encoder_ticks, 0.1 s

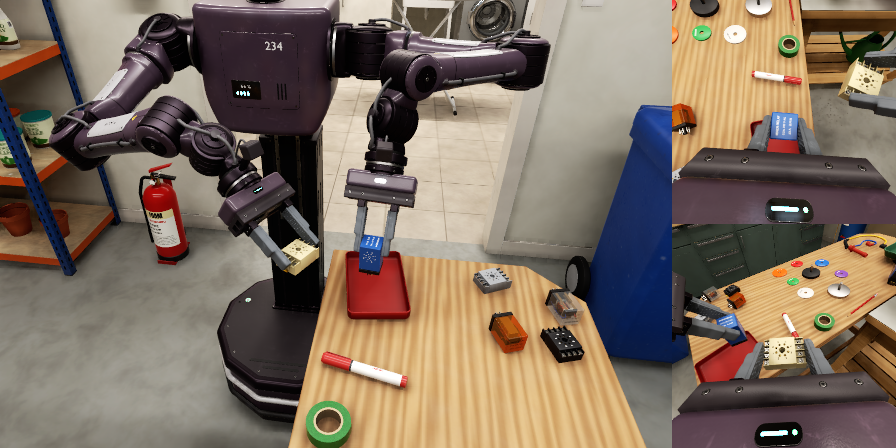R joints 64 18 -61 98 -52 -26 -100, 541 158 159, 41 72 -57, 87 -50 0, 56. L joints 100 79 -92 130 -69 -17 -49, 487 271 137, 57 -8 -82, -13 -99 0, 34. Torso joints 696. Camera 1090 293 607, -81 -11 -58, -14 99 0
2776,2257,1349,3158,1460,1753,911,56,3189,2946,1002,3531,1263,1849,1489,34,696

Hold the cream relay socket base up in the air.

2776,2257,1349,3158,1461,1754,911,46,3126,2968,967,3548,1317,1761,1508,0,696
